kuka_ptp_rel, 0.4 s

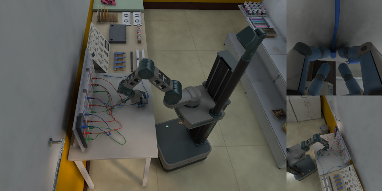R joints -1 25 38 117 23 59 99, 368 -149 827, -61 5 -79, -61 -66 43, 31, tips 0 -24 157, 25 0 157, 0 26 158, -26 0 157. Torso joints 579. Base. Camera 752 764 2189, -23 -57 -79, -94 33 4

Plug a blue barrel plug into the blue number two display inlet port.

PTP_REL {A1 0.01, A2 0.00, A3 0.09, A4 -0.03, A5 -0.03, A6 -0.06, A7 0.03}
GRIP(13.0)
SET_thumb({thumb_x 0.0, thumb_y 11.9, thumb_z -2.7})
SET_index({index_x -14.4, index_y 0.0, index_z -4.2})
SET_middle({middle_x 0.0, middle_y -15.3, middle_z -4.2})
SET_ring({ring_x 14.2, ring_y 0.0, ring_z -4.7})
